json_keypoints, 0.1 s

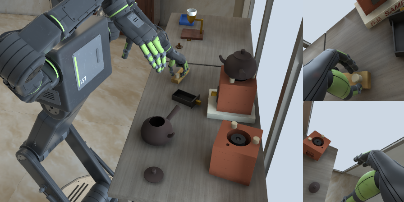R 352 -78 504, 0 0 -100, 100 0 0, 96, tips 15 -12 123, 21 106 124, 4 106 125, -13 107 122, -28 104 102. L 212 553 44, -1 0 -100, -92 -39 1, 30, tips 14 -24 124, 24 -69 125, 7 -70 126, -10 -40 66, -21 -39 60. Base. Camera 729 -787 984, -35 71 -62, 90 44 0
{"right": {"points": [351.9, -78.2, 623.8, 293.7, -78.4, 503.9, 409.7, -78.4, 503.7], "thumb": [15.0, -12.0, 123.1], "index": [21.1, 105.6, 124.2], "middle": [4.0, 106.3, 125.3], "ring": [-12.5, 106.7, 121.6], "little": [-28.1, 104.4, 102.2]}, "left": {"points": [213.4, 553.1, 163.5, 189.2, 543.4, 43.7, 235.5, 563.3, 43.3], "thumb": [14.5, -24.1, 124.1], "index": [23.5, -69.1, 125.3], "middle": [6.8, -69.9, 125.5], "ring": [-10.0, -40.3, 65.9], "little": [-21.2, -39.4, 59.7]}, "base": [0.0, 0.0, 0.000]}

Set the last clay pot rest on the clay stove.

{"right": {"points": [351.8, -78.1, 623.8, 293.7, -78.3, 503.8, 409.7, -78.4, 503.7]}, "left": {"points": [213.3, 553.3, 163.6, 192.3, 544.9, 43.8, 232.2, 562.1, 43.5], "thumb": [15.5, -29.1, 124.1], "index": [23.5, -63.2, 125.3], "middle": [6.8, -63.9, 125.5], "ring": [-10.1, -40.3, 65.8], "little": [-21.7, -39.4, 59.1]}, "base": [0.1, 0.1, 0.000]}
